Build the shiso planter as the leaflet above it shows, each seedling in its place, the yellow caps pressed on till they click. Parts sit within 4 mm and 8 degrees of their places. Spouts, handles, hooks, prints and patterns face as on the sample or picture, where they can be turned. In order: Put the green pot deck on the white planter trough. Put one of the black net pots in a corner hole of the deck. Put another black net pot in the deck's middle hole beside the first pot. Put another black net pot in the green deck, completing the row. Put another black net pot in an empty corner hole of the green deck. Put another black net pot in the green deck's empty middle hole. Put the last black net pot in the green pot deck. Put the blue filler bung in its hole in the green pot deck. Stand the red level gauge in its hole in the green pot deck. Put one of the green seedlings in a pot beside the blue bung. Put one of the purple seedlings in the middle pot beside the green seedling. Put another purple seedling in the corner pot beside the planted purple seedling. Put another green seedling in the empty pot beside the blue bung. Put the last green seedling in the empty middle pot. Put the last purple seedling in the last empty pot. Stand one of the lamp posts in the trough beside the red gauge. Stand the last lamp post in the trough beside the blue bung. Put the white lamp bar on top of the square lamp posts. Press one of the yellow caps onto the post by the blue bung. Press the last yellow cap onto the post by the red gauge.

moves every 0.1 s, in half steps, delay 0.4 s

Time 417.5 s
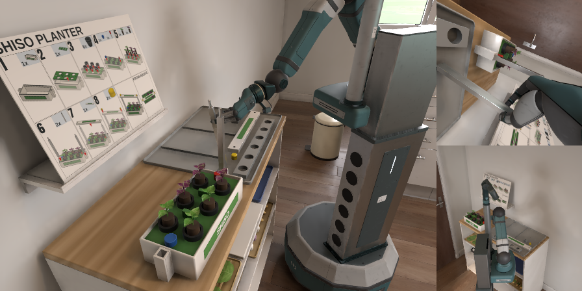C531 R493599460409538516482500402004t514533625i515560626m506544570e597511509

R514542496500498500500
R514542496
R511538498
R509530499
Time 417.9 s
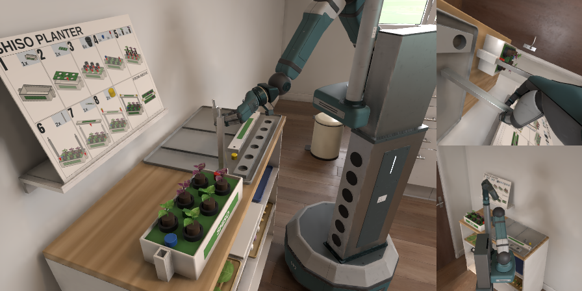C531 R495602459409537516483500401004t514533625i515560626m506544570e597512508

R506520500
R503510499500500500500
R500506500
R500504500
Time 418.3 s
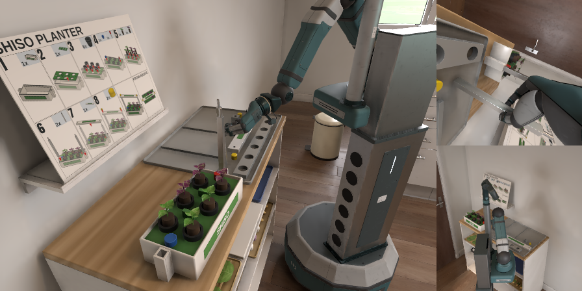C531 R498611459408537514485500401004t514533625i515560626m506544570e593516505

hold
hold
R500492500t503507498i501493498m500500499
R500480500m500500497
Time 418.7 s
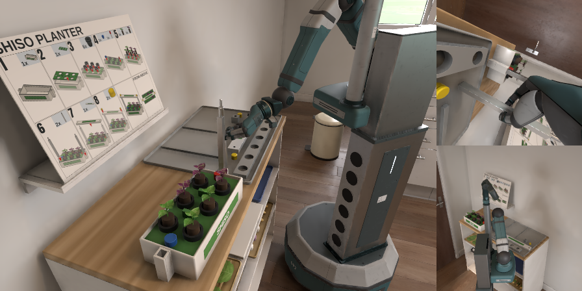C531 R499613458408537514485500401004t514533624i515560626m506544570e593517505

R500460500t503508498
R499442502t501507498i501492498m500500497
R499424502m500500497
R499410502
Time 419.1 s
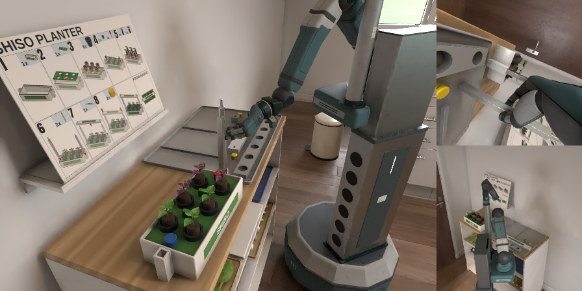C531 R499612458408537514485500401004t515533624i515560626m506544570e593516505

R499404504
R498402506
R497410508500502500500
R495418509
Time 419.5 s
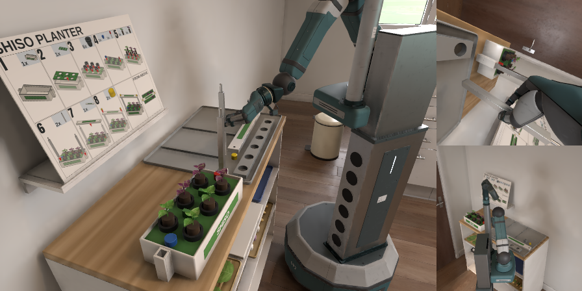C531 R499599458408537514485500401004t517533624i516560626m507544566e599510508

R494430511500502500500
R494444511500502500500
R493456513500502500500
R493470514500504500500
